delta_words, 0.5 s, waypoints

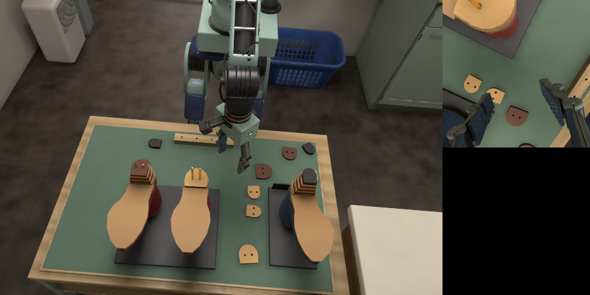R 66 765 511, 0 100 0, -63 0 78, 73. Base. Camera 932, 4 82 58, 100 -5 0

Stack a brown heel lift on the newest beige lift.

R right 104 down 78 away 46 cw 34 B500500500
